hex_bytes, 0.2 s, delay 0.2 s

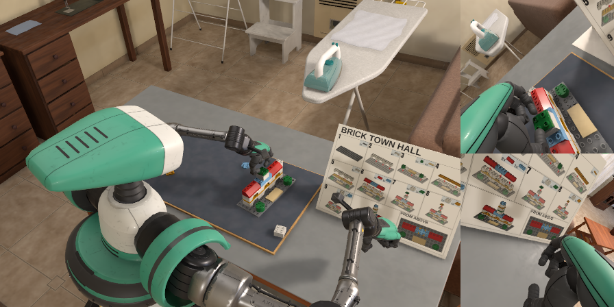R 334 1046 807, 0 100 1, 88 -1 48, 19, tips 17 23 106, 17 70 108, 6 43 74, -10 40 66, -21 39 60. L 27 1034 1142, 0 100 -1, -65 0 -76, 14, tips 17 -26 107, 17 -65 108, 7 -44 74, -10 -40 66, -21 -39 59. Base. Camera 1148, -5 64 77, 100 8 0

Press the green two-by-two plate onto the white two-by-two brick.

800800800800800800CDE800800800800800800800800800800800800800800800800800800800800800F167F97E5800800800800800800800800800800800800800800800800
